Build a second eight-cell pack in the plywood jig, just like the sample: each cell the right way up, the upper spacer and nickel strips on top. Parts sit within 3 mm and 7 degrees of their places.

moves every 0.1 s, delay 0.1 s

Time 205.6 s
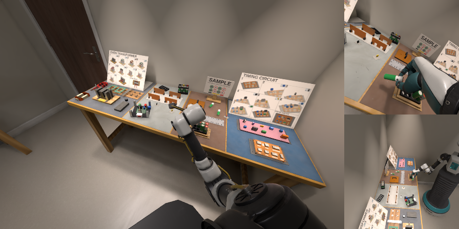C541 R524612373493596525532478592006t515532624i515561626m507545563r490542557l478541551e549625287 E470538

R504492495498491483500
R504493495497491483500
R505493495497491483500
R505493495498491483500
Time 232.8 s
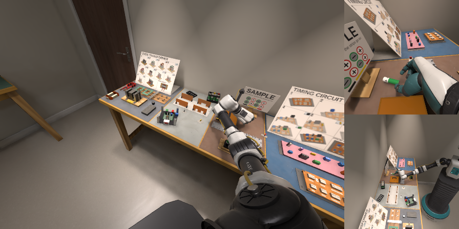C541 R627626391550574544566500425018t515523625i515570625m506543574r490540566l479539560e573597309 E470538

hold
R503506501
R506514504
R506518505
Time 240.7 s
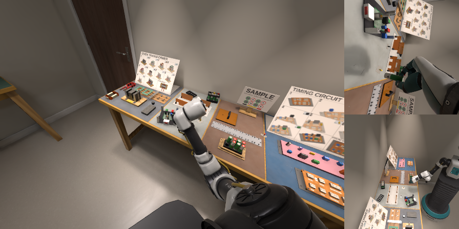C541 R543603375568567530459501591005t517533625i516561626m507545563r489543556l478542551e552622287 E470538

B452512457
B450512455
B456511460
B470508472
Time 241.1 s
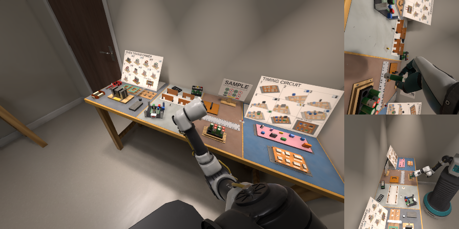C541 R543602375567567531459500591005t517532625i516561626m507545563r489543556l478542551e550623290 E470538

hold
hold
hold
hold
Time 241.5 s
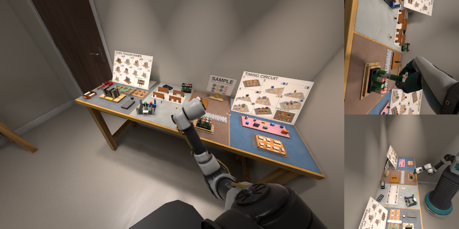C541 R542602377567567531459500591005t517532625i516561626m507545563r489543556l478542551e549623294 E470538

R501495494
hold
hold
hold
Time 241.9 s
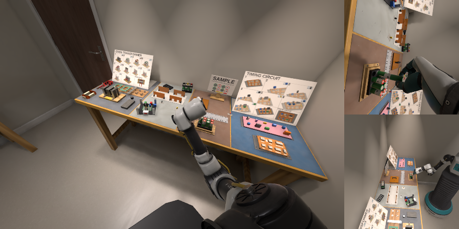C541 R543602375567567530459500591005t517532625i516561626m507545563r489543556l478542551e549622292 E470538

hold
hold
hold
R502507500
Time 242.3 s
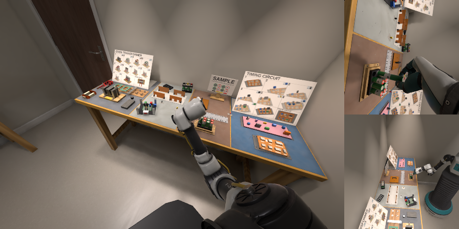C541 R543602375567567530459500591005t517532625i516561626m507545563r489543556l478542551e549622292 E470538

R503517503
R504522503
R504520502
R503516500
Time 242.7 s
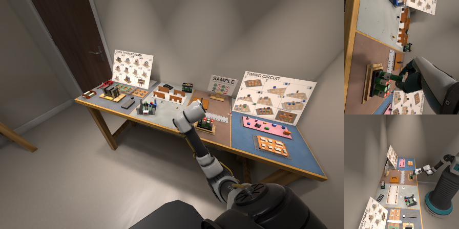C541 R544608377568567530459500591005t517532625i516561626m507545563r489543556l478542551e553623289 E470538

R503513499
R501507499
hold
hold
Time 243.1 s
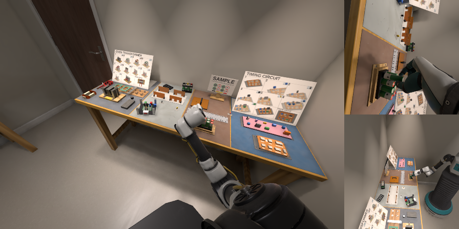C541 R545615377567567530459500591005t517532625i516561626m507545563r489543556l478542551e556624285 E470538

hold
hold
R503499501
R505501502500500501500
R505502502
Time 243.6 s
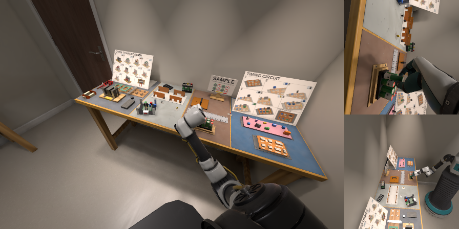C541 R546615377567567530459500591005t517532625i516561626m507545563r489543556l478542551e557624285 E470538

R502502500
R500502499
R499502499
R499502499
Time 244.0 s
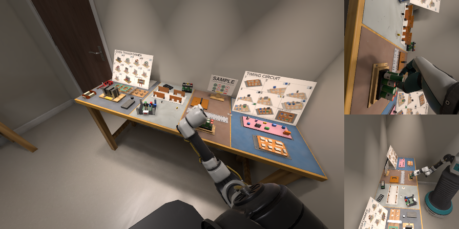C541 R547616378567568530459500591005t517532625i516561626m507545563r489543556l478542551e560623285 E470538

R499502499
R499503499
R499504499
hold
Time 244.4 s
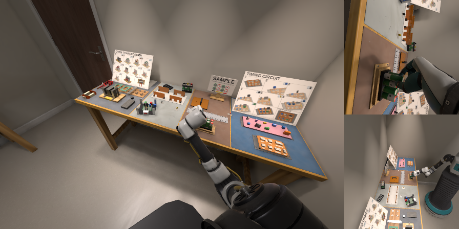C541 R547618378567568530459500591005t517532625i516561626m507545563r489543556l478542551e559624284 E470538

hold
hold
hold
hold
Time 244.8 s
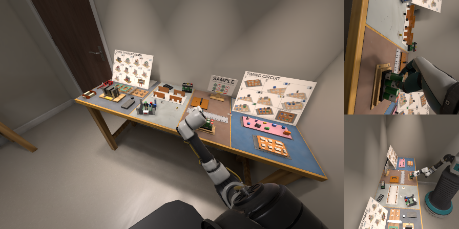C541 R547619378567568530459500591005t516532625i516561626m507545563r489543556l478542551e559624284 E470538

R500501499
R500504499
R500505498
R500505499t500506498i500493498
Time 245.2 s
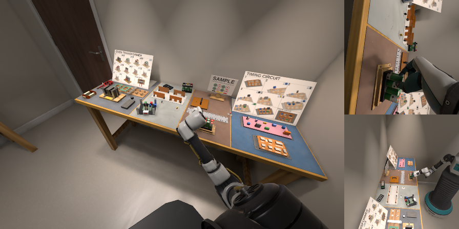C541 R547621378567568530459500591005t516532625i516561626m507545563r489543556l478542551e560624283 E470538

R500503499t500502499i500498499
Rt500499500i500501500
Rt500497500i500504500
Rt500496500i500506500
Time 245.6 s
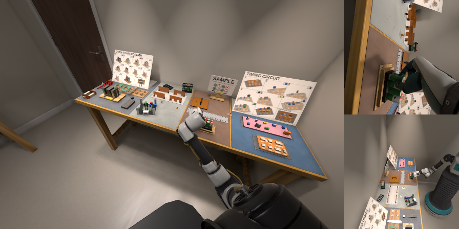C541 R547622378567568530459500591007t516530625i516561625m507545563r489543556l478542551e560624282 E470538

Rt499494499i499509500m500500502r500499502l501498502
Rt499496499i499509500m500499507r500498506l500499503
Rt499498500i499504500m500498508r500500505l501498506
Ri500499500m500499507r500500502
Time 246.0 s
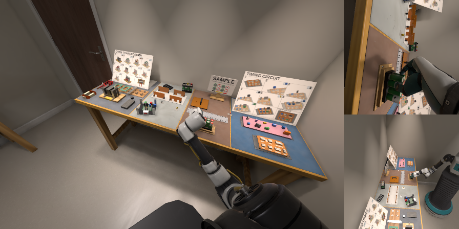C541 R547622378567568530459500591017t516525624i515570625m507544568r490541560l478540554e560624282 E470538

Rt500501500m500500502r500500502l500500503
Rt500501500m500500502r500500502l500500502
Ri500498500m500501502r500500502
Ri500499500r500500502
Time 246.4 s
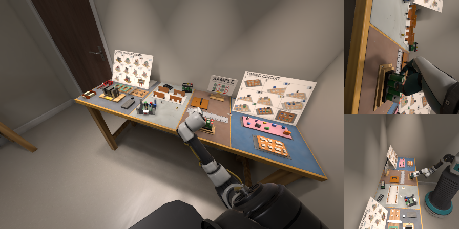C541 R547622378567568530459500591015t515525624i515569625m507543573r490541563l478539558e560624282 E470538

Rl501500501
R499491499
R499479500501501501500r500499501
R500470503501503504500
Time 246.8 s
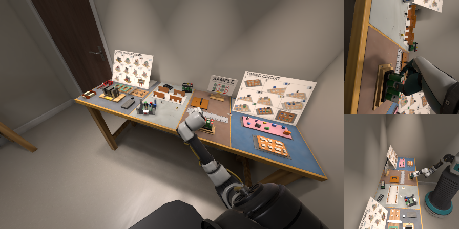C541 R547620378567568530459500591015t515526625i515568625m507544574r490541565l479539559e560624282 E470538

R500469508502507510500r500499501
R500475512502510514500t500488500i500512500
R501483514502511515500t500482500i500518500
R501489514502511516500
